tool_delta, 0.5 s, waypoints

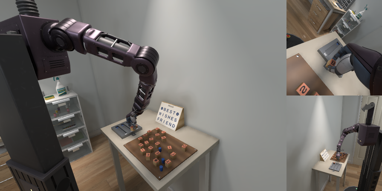R -114 429 754, 1 100 0, -76 0 64, 8, tips 13 25 104, 13 55 105, 5 38 53, -9 34 48, -18 35 43. Base. Camera 491, -4 30 95, 99 11 0

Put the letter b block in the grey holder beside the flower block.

R463536500500501416492t501512496i502488497m500500500r500501499l500500500 B500500500
